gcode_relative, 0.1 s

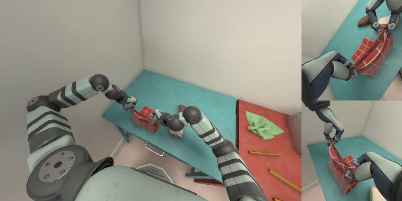R 393 108 959, -21 51 -84, 95 30 -6, 0, tips 13 29 104, 17 40 105, 3 38 105, -11 38 103. L 424 236 960, -23 -2 -97, -91 37 21, 0, tips 12 -29 105, 14 -41 105, 5 -39 106, -11 -38 102. Base. Head 18 52. Camera 139 21 1495, 58 19 -80, 31 -95 -1

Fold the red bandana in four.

T1 G91 G1 X-3.2 Y1.0 Z1.2 A0.0 B-0.2 C0.0 S0.0
T2 G91 G1 X-3.3 Y1.0 Z1.2 A0.0 B-0.2 C0.0 S0.0
M100 (base) -1.0 0.3 0.0
